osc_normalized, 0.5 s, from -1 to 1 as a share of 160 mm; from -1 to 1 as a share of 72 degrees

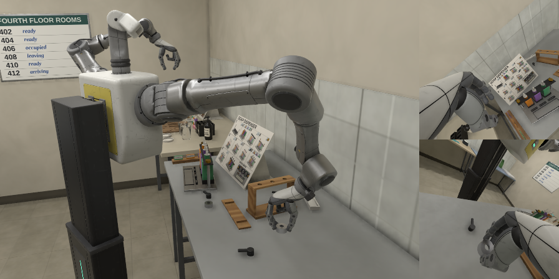R 320 -483 956, 0 -1 -100, -30 95 -1, 28, tips 14 25 134, 26 70 136, 7 69 135, -11 46 61. L 532 416 1406, 0 0 -100, -82 57 0, 33, tips 14 -26 134, 25 -75 136, 7 -75 135, -11 -44 71. Base. Camera -466 -1059 1550, 62 73 -30, 75 -66 -3

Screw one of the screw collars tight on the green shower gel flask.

[0.436, 0.202, 0.432, -0.179, 0.068, -0.007, 0.76, 0.006, 0.013, -0.006, 0.000, -0.006, 0.000, 0.000, -0.006, -0.006, 0.000, 0.000, 0.000, 0.000, -0.001, 0.000, 0.000, 0.000, 0.000, 0.36, 0.000, 0.000, 0.000, 0.000, 0.000, 0.000, 0.000, 0.000, 0.000, 0.000, 0.000, 0.000, 0.000, 0.000, 0.000]
